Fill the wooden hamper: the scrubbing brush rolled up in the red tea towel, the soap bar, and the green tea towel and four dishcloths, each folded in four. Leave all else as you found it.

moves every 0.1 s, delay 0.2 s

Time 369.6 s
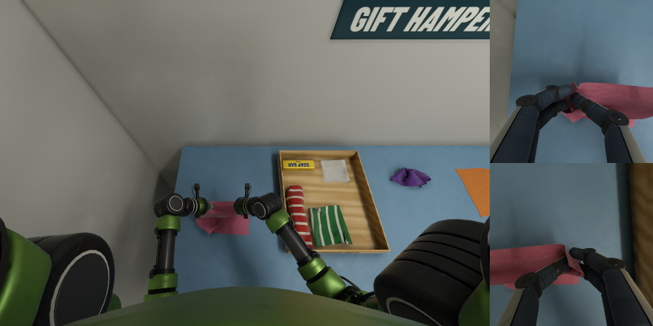C560 R501713319501595531600499500000t500494643i512506645m488505644e566652230 L455713318496595531600503503000t500506643i512493645m488493645e448649216 E500560

hold
hold
R500488500 L500488501501500500500
R500476502501500500500 L500476503501501499500
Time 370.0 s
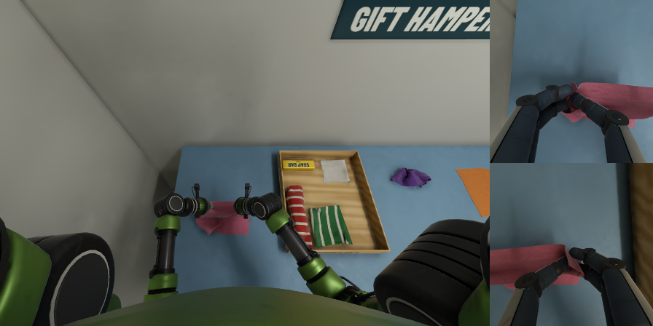C560 R501713319501595531600499500000t500494643i512506645m488505644e566652230 L455713318496595531600503502000t500506643i512493645m488493645e448649215 E500560

R500469505 L500469505501501498500
R500468506501500500500 L500468506501501498500
R500468507501500500500 L500468507501500498500
R500468508502500500500 L500468508501500498500
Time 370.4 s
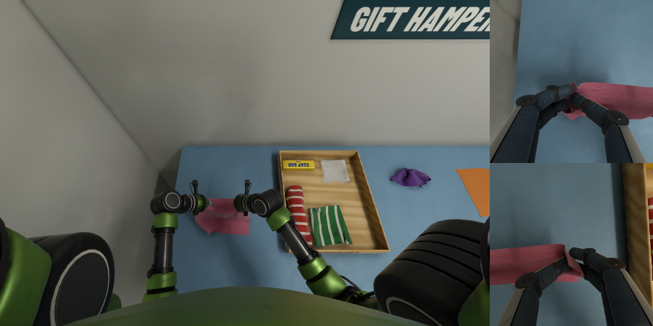C560 R501705320501595532600499501000t500494643i512506645m488505644e566652230 L455705320498595532600502502000t500506643i512493645m488493645e448649216 E500560

R500469509 L500469508502501498500
R500470509 L500470509
R500470510502500499500 L500471510502500499500
R500471511503500499500 L500471512503500499500
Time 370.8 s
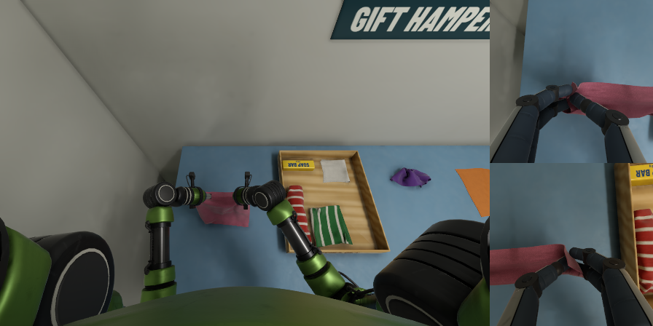C560 R501693323501594534600499501000t500494643i512506645m488505644e564653232 L455693323501594534600499501000t500506643i512493645m488493645e449650218 E500560

R500471513504500499500 L500471513503500499500
R500472514 L500471514503500500500
R500472516503501500500 L500472515503500500500
R500472517504500500500 L500473517504500500500
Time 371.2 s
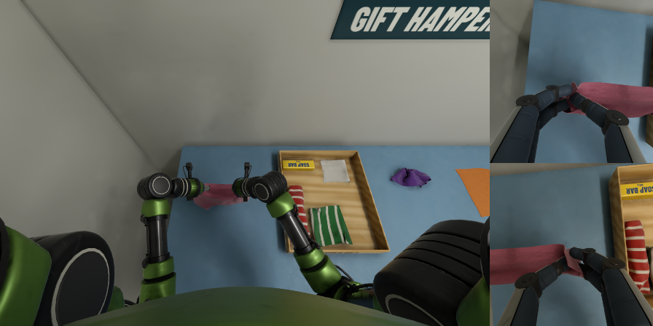C560 R501683328501593537600498501000t500494643i512506645m488505644e562653236 L455683327502593537600498501000t500506643i512493645m488493645e448651223 E500560

R500473518504500500500 L500473518504500500500
R500475517503500500500 L500475518504500500500
R501483512502500500500 L500483512
L500492505
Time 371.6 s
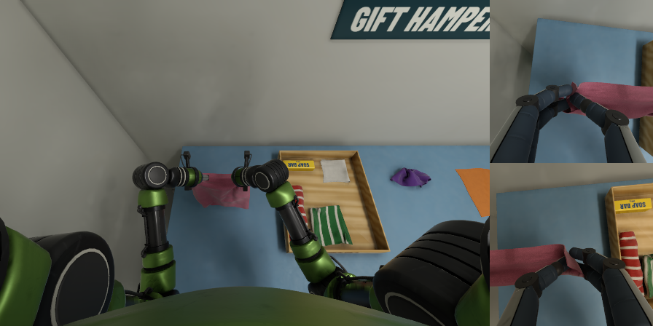C560 R501673334501591541600498500000t500495643i512506645m488505644e558654241 L455673334501591541600498501000t500506643i512493645m488493645e447653230 E500560

hold
R500499498
hold
hold
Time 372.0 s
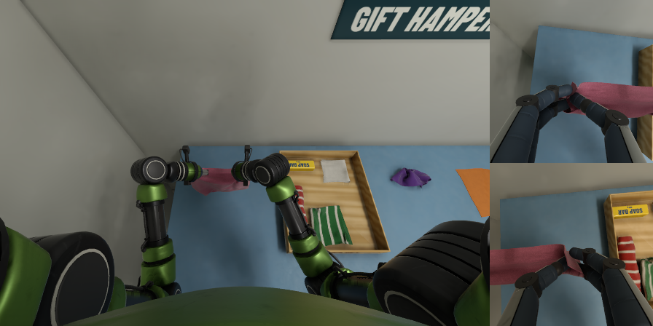C560 R501670337501591542600498500000t500494643i512506645m488505644e556654244 L455670336502591542600498501000t500506643i512493645m488493645e447653234 E500560

hold
hold
R500500499
hold
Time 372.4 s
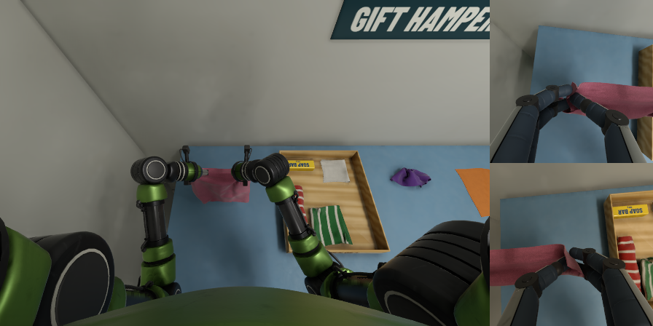C560 R501670337501591542600498500000t500495643i512506645m488505644e556654244 L455670336502591542600498501000t500506643i512493645m488493645e447653234 E500560

hold
R500499499
hold
hold
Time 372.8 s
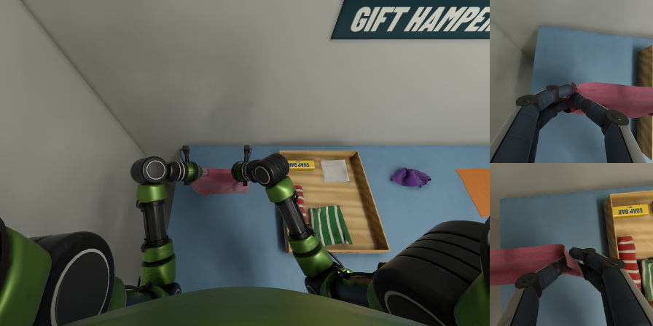C560 R501670337501591542600498500000t500495643i512506645m488505644e556654244 L455670336501591542600498501000t500506643i512493645m488493645e447653234 E500560

hold
hold
hold
R500495528 L500494528
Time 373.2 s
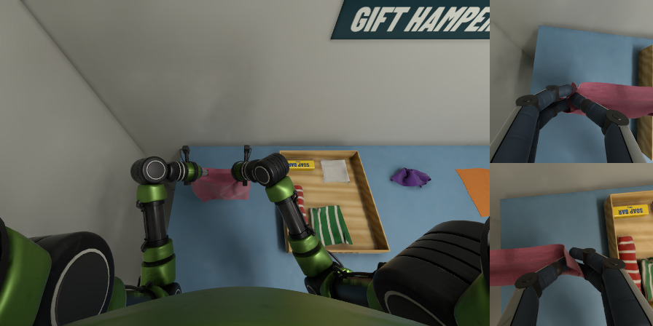C560 R501670337501591542600498500000t500495643i512506645m488505644e556654244 L455670336501591542600498501000t500506643i512493645m488493645e447653234 E500560

R500492545 L500491546
R500498510 L500498510
R500509449 L500510449
R501512418 L501512417
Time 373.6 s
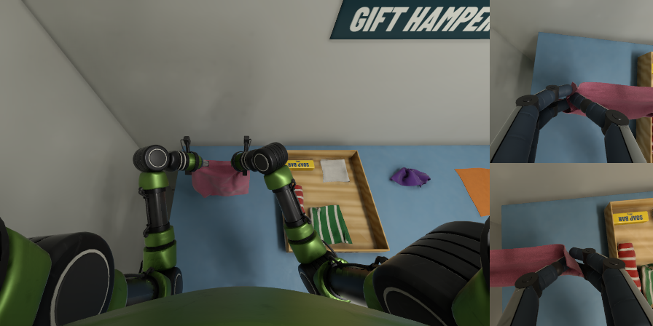C560 R500668347501591542600498500000t500495643i512506645m488505644e552654252 L455668347501590543600498501000t500506643i512493645m488493645e445654244 E500560

R503500467 L502499467
R502489542 L502489542
R500489578 L500489578
R499501529 L498501529
